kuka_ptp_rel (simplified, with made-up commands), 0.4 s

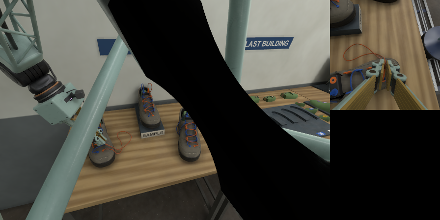R joints -29 51 82 -22 65 146, 804 298 122, -6 -42 -90, -97 24 -5, 5. Torso joints 162. Camera 305 176 585, 79 -25 -56, -28 -96 3

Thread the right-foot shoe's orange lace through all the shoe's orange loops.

PTP_REL {A1 0.14, A2 0.00, A3 0.48, A4 2.15, A5 -3.47, A6 -0.65}
GRIP(0.0)
